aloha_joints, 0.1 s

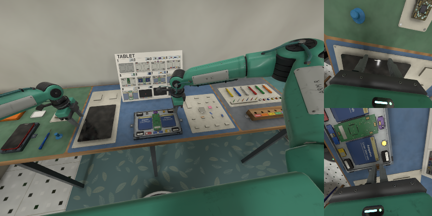R joints 102 32 -119 100 -84 67 -24, 582 -152 49, 0 0 -100, 100 -4 0, 10. L joints 88 60 -103 93 93 -73 -58, 599 392 32, 0 -8 -100, 100 -1 0, 60. Torso joints 592. Base. Camera 132 -10 574, 67 -10 -74, -14 -99 0
[1.543, 1.049, -1.800, 1.621, 1.615, -1.272, -1.020, 0.54, 1.775, 0.561, -2.074, 1.744, -1.458, 1.162, -0.416, 0.09, 0.592, 0.000, 0.000, 0.000]

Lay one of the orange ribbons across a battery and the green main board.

[1.543, 1.049, -1.800, 1.622, 1.615, -1.271, -1.020, 0.54, 1.752, 0.447, -2.041, 1.696, -1.447, 1.171, -0.364, 0.08, 0.592, 0.000, 0.000, 0.000]
